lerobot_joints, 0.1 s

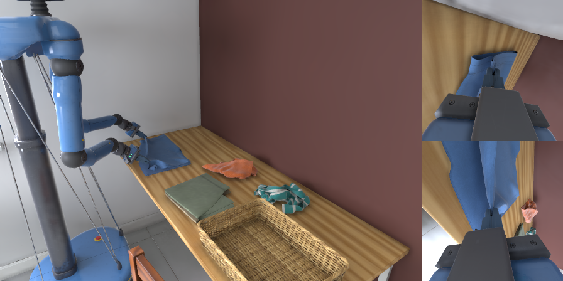R joints -53 -17 99 -49 -56 -14, 398 -25 53, 79 0 -61, 61 -7 79, 4. L joints 27 -10 94 29 -43 53, 499 345 49, 74 0 -67, 67 7 74, 4. Torso joints 747. Base. Camera 18 -1488 805, 44 81 -39, 88 -48 0
{"right_j1.pos": -53.2, "right_j2.pos": -17.1, "right_j3.pos": 98.7, "right_j4.pos": -49.5, "right_j5.pos": -55.9, "right_j6.pos": -13.6, "right_grip.pos": 4, "left_j1.pos": 26.9, "left_j2.pos": -10.2, "left_j3.pos": 94.4, "left_j4.pos": 28.9, "left_j5.pos": -43.3, "left_j6.pos": 53.0, "left_grip.pos": 4, "t1.pos": 747.4, "forward.pos": 0.0, "left.pos": 0.0, "turn_left.pos": 0.0}

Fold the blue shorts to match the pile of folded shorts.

{"right_j1.pos": -53.8, "right_j2.pos": -17.4, "right_j3.pos": 98.0, "right_j4.pos": -51.0, "right_j5.pos": -55.4, "right_j6.pos": -11.7, "right_grip.pos": 1, "left_j1.pos": 27.3, "left_j2.pos": -10.7, "left_j3.pos": 93.6, "left_j4.pos": 31.0, "left_j5.pos": -41.4, "left_j6.pos": 50.7, "left_grip.pos": 1, "t1.pos": 747.3, "forward.pos": 0.0, "left.pos": 0.0, "turn_left.pos": 0.0}
